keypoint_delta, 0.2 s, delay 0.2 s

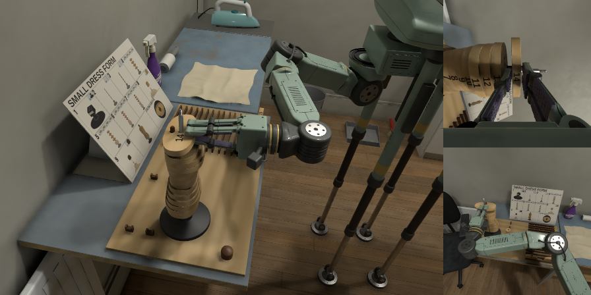R -37 446 558, -100 2 8, -2 -100 0, 20. Base. Camera 756, 3 65 76, 100 -4 0

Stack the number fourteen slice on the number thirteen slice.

R523500498500495501500504501 B500500500
